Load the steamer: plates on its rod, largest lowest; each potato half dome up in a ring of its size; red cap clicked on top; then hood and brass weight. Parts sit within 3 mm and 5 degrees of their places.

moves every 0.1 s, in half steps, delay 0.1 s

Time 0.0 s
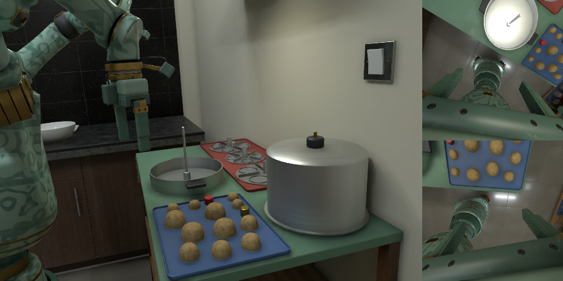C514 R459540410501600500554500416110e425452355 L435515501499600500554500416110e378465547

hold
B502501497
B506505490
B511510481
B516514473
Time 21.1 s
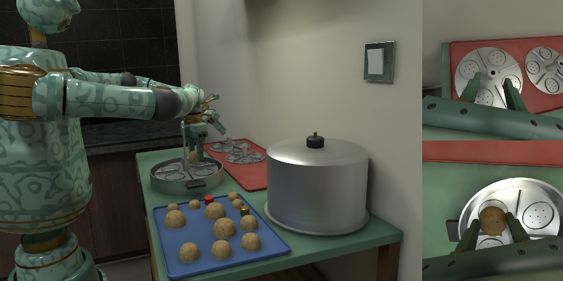C514 R483585527501600501551501414052e467527456 L511583610564577494492499400043e408519601

hold
hold
R501510498
R502518501
R500520500
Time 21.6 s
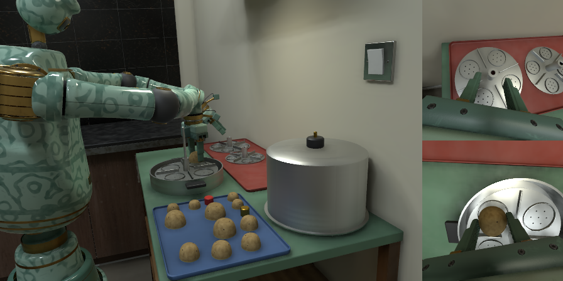C514 R483587527501600501551501414052e467528456 L511583610564577494492499400043e408519601

R500514500
R500506500
hold
R498500499
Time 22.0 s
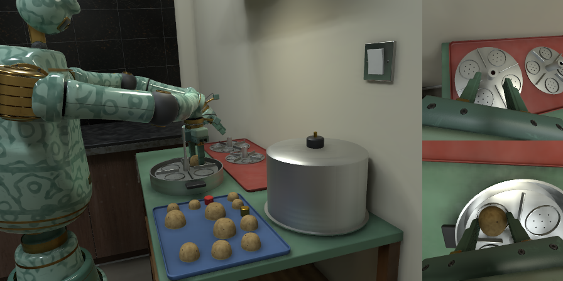C514 R484590527501600501551501414052e466529456 L511583610564577494492499400043e408519601

hold
R499500498500500500514
hold
hold
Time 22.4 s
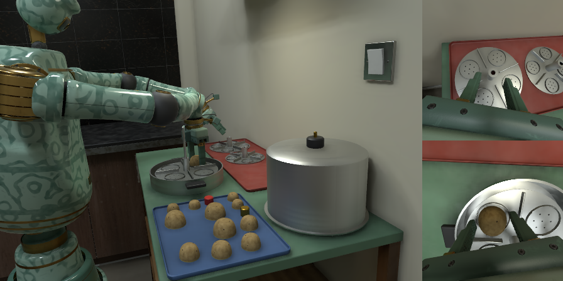C514 R483590527501600501551501414066e466529456 L511583610564577494492499400043e408519601

R500498500
R500494500
R498474499
R501448498
R508428486
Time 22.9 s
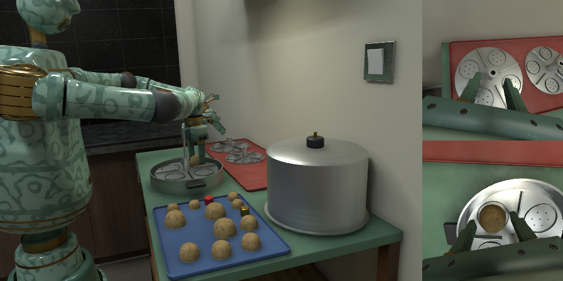C514 R484584527501600502551501414066e468526456 L511583610564577494492499400043e408519601

R520422468500504500500
R534444443499510502500
R543474421499516502500
R535496406498518501500
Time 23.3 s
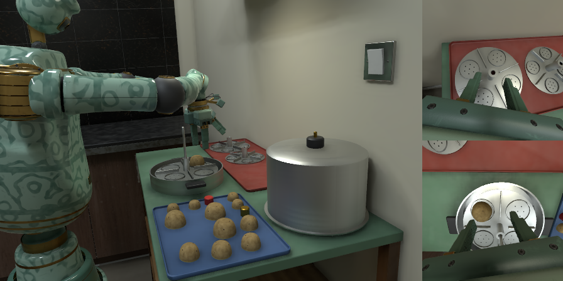C514 R490573516501600502545501411066e474520445 L511583610564577494492499400043e408519601

R518506399498518501500
R497514399500516500500
R480518400500516500500
R472522400498516501500e505514401
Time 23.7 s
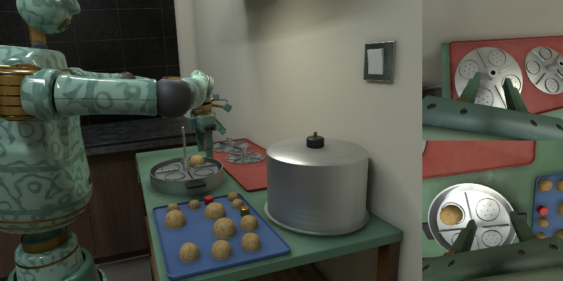C514 R491575495502600502534501406066e478520423 L511583610564577494492499400043e408519601

R469522401497516503500
R469522401499516504500
R469520401499516502500
R469520401498516501500
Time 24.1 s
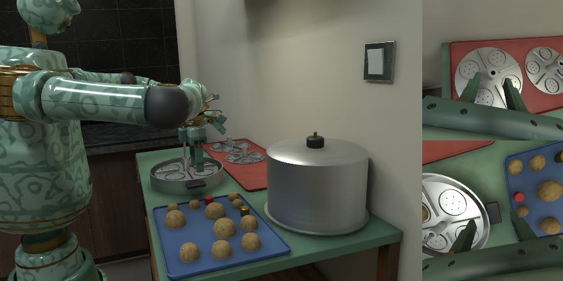C514 R485579477501600502524501403066e477522407 L511583610564577494492499400043e408519601

R469522401498516501500
R469522401499516502500
R467520400499516502500
R467520402499516502500
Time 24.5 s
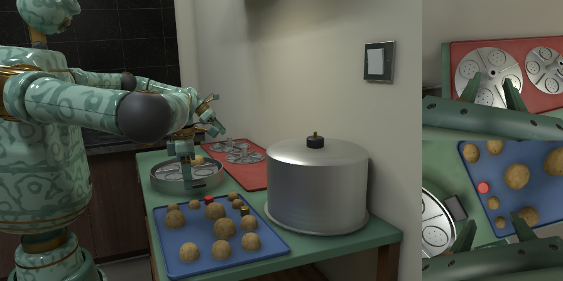C514 R478584453501600501511501401066e469523381 L511583610564577494492499400043e408519601

R470520407498516501500
R475518424498512501500
R483512445499508502500
R490506470499506502500
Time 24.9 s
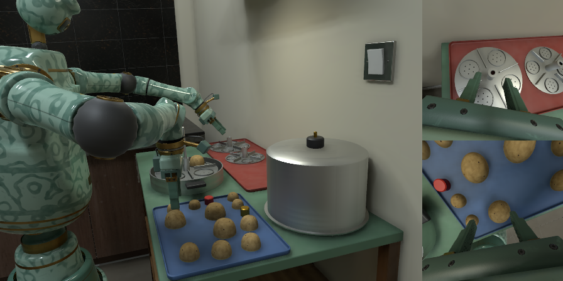C514 R473587437501600501502501400066e458523366 L511583610564577494492499400043e408519601

hold
hold
hold
R500522500
